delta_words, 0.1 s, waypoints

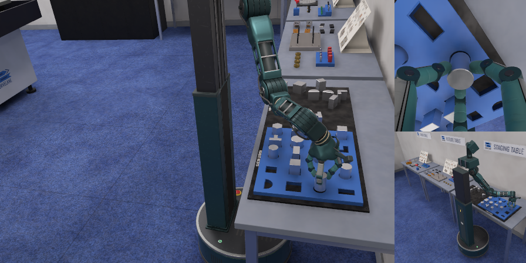R 349 808 980, 0 100 0, -100 0 -9, 32, tips 0 -24 152, 21 12 152, -21 12 152. Base. Camera 1708, -5 51 86, 100 10 0

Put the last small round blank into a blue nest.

R down 2 tipaway 0 close 15t500514495i481489490m519489490 B501500500
